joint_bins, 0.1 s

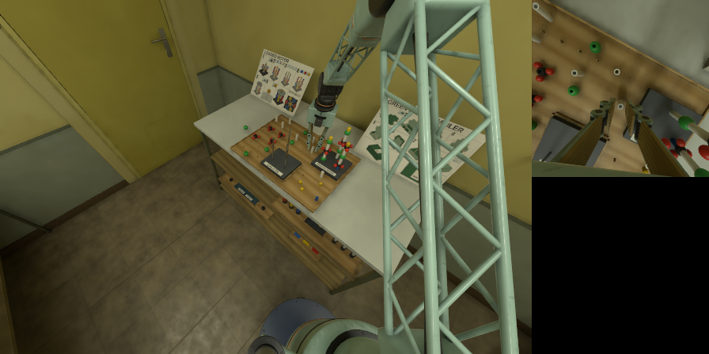R joints -22 53 89 0 38 22, 839 324 60, 0 0 -100, 0 -100 0, 26. Torso joints 163. Base. Camera 47 241 784, 54 25 -80, 42 -91 0

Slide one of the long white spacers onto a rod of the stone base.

128 128 128 128 128 128 38 128 128 128 128
